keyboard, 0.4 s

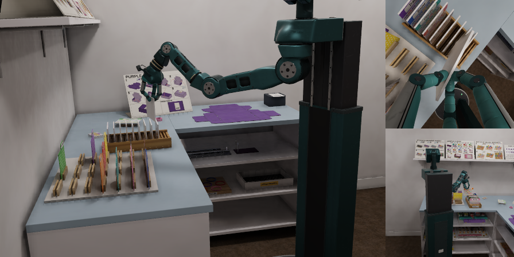R -199 345 1859, -12 94 32, 94 0 35, 0, tips 0 -12 152, 6 3 151, -6 3 151. Base. Camera 603, -1 26 97, 100 4 0

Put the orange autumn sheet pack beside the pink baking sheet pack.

> a1 f1 s1 z23 B 0 0 -7.9
